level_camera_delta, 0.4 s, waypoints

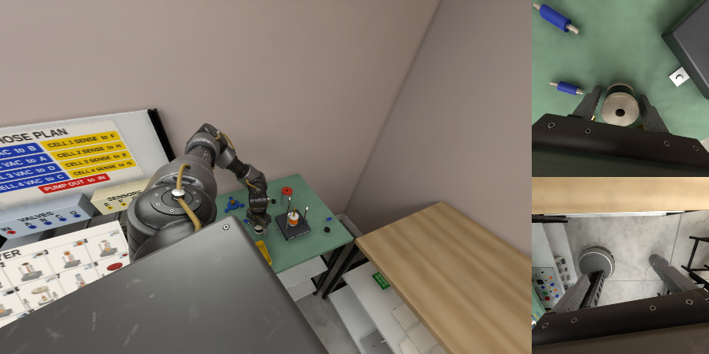R 571 311 -269, 0 100 0, 56 0 -83, 110. L -33 758 493, 0 100 0, 81 0 -59, 62. Head 56 41. Camera 1631, 0 65 76, 100 0 0

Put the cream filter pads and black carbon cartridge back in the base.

R500500500500500500500 L500500500500500500474
